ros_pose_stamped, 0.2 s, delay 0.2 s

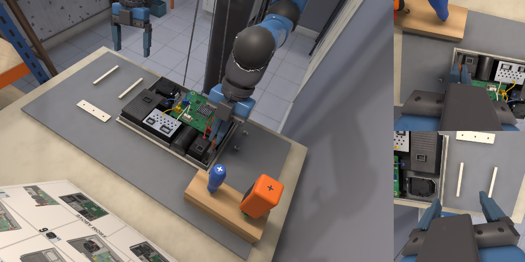R 395 -212 144, 34 5 -94, 14 -99 -1, 86. L 592 140 131, 34 -6 -94, -18 -98 0, 6. Camera 888 158 564, -55 -13 -82, -35 93 9
right_pose: {position: {x: 0.3951, y: -0.2117, z: 0.1437}, orientation: {x: -0.982, y: -0.068, z: -0.174, w: 0.015}}
right_gripper: {position: 0.0864}
left_pose: {position: {x: 0.5921, y: 0.1399, z: 0.1313}, orientation: {x: 0.981, y: -0.088, z: 0.173, w: 0.014}}
left_gripper: {position: 0.0058}

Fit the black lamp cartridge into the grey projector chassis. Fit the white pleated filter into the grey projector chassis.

right_pose: {position: {x: 0.3933, y: -0.2238, z: 0.1456}, orientation: {x: -0.981, y: -0.083, z: -0.173, w: 0.014}}
left_pose: {position: {x: 0.5925, y: 0.1400, z: 0.1311}, orientation: {x: 0.981, y: -0.088, z: 0.173, w: 0.014}}
left_gripper: {position: 0.0002}
